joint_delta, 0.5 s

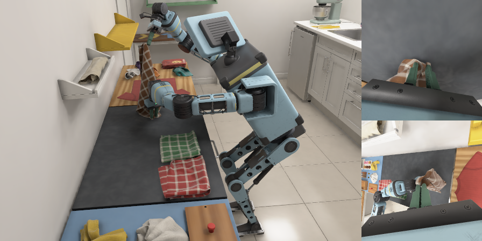R joints 145 37 -56 74 99 -105 32, 573 -222 1218, 37 43 -82, 33 -89 -32, 2. L joints 119 2 -87 71 -97 77 9, 576 -88 816, 12 -21 -97, 87 49 0, 20. Torso joints 304. Base. Camera 481 1492 1600, -4 -88 -46, -100 6 -4

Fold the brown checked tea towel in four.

R500499500498499500499502 L496497498493500499496497 B500500500
